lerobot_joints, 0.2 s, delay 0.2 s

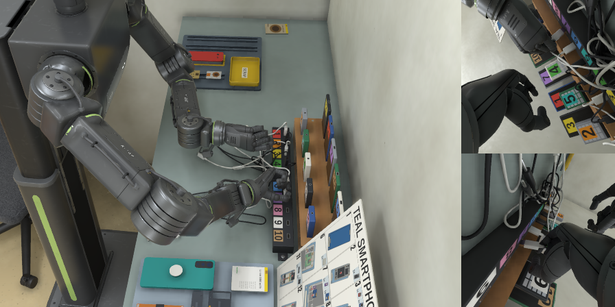R joints 71 38 -122 97 -59 -36 60, 552 -74 66, 94 6 -34, -7 100 0, 1, tips 15 29 91, 15 49 92, 5 37 63, -8 34 56, -18 33 50. L joints 23 22 -73 109 -60 -76 8, 484 46 139, 79 60 -14, -61 77 -18, 13, tips 14 -22 90, 14 -57 91, 5 -36 62, -8 -34 56, -18 -33 50. Torso joints 791. Base. Camera 492 -991 1109, -7 70 -71, 99 11 0
{"right_j1.pos": 71.1, "right_j2.pos": 38.1, "right_j3.pos": -122.2, "right_j4.pos": 97.4, "right_j5.pos": -59.1, "right_j6.pos": -36.0, "right_j7.pos": 59.9, "right_grip.pos": 1, "right_thumb_x.pos": 14.6, "right_thumb_y.pos": 29.3, "right_thumb_z.pos": 90.6, "right_index_x.pos": 15.2, "right_index_y.pos": 49.2, "right_index_z.pos": 92.0, "right_middle_x.pos": 4.8, "right_middle_y.pos": 36.8, "right_middle_z.pos": 63.1, "right_ring_x.pos": -7.9, "right_ring_y.pos": 33.6, "right_ring_z.pos": 55.6, "right_little_x.pos": -17.9, "right_little_y.pos": 33.1, "right_little_z.pos": 49.7, "left_j1.pos": 22.9, "left_j2.pos": 21.5, "left_j3.pos": -73.1, "left_j4.pos": 109.0, "left_j5.pos": -60.4, "left_j6.pos": -75.6, "left_j7.pos": 8.3, "left_grip.pos": 16, "left_thumb_x.pos": 14.2, "left_thumb_y.pos": -21.6, "left_thumb_z.pos": 90.2, "left_index_x.pos": 14.3, "left_index_y.pos": -57.3, "left_index_z.pos": 91.5, "left_middle_x.pos": 5.5, "left_middle_y.pos": -36.4, "left_middle_z.pos": 62.5, "left_ring_x.pos": -8.5, "left_ring_y.pos": -33.8, "left_ring_z.pos": 55.6, "left_little_x.pos": -18.0, "left_little_y.pos": -33.2, "left_little_z.pos": 50.2, "t1.pos": 791.3, "forward.pos": 0.0, "left.pos": 0.0, "turn_left.pos": 0.0}

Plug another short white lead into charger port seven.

{"right_j1.pos": 71.0, "right_j2.pos": 38.3, "right_j3.pos": -121.1, "right_j4.pos": 93.5, "right_j5.pos": -73.5, "right_j6.pos": -29.6, "right_j7.pos": 72.1, "right_grip.pos": 0, "right_thumb_x.pos": 14.8, "right_thumb_y.pos": 35.5, "right_thumb_z.pos": 90.7, "right_index_x.pos": 16.7, "right_index_y.pos": 40.7, "right_index_z.pos": 91.2, "right_middle_x.pos": 4.8, "right_middle_y.pos": 37.0, "right_middle_z.pos": 63.0, "right_ring_x.pos": -7.9, "right_ring_y.pos": 33.6, "right_ring_z.pos": 55.6, "right_little_x.pos": -17.7, "right_little_y.pos": 33.1, "right_little_z.pos": 49.0, "left_j1.pos": 23.0, "left_j2.pos": 21.5, "left_j3.pos": -73.1, "left_j4.pos": 109.0, "left_j5.pos": -60.4, "left_j6.pos": -75.5, "left_j7.pos": 8.3, "left_grip.pos": 16, "left_thumb_x.pos": 13.7, "left_thumb_y.pos": -21.1, "left_thumb_z.pos": 90.5, "left_index_x.pos": 14.5, "left_index_y.pos": -57.6, "left_index_z.pos": 91.5, "left_middle_x.pos": 5.5, "left_middle_y.pos": -37.0, "left_middle_z.pos": 62.4, "left_ring_x.pos": -8.5, "left_ring_y.pos": -33.9, "left_ring_z.pos": 55.9, "left_little_x.pos": -17.2, "left_little_y.pos": -33.3, "left_little_z.pos": 50.2, "t1.pos": 791.2, "forward.pos": -0.1, "left.pos": -0.2, "turn_left.pos": 0.0}
